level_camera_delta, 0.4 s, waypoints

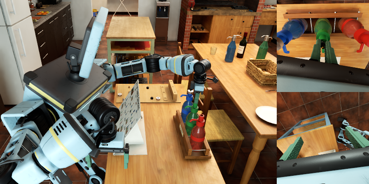R -91 583 521, 0 100 -1, -100 0 3, 110. L 340 675 1069, 0 100 0, -21 0 -98, 11. Base. Camera 941, 1 50 86, 100 -2 0

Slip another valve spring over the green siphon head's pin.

R501500501 L500504501501499499489 B500500500
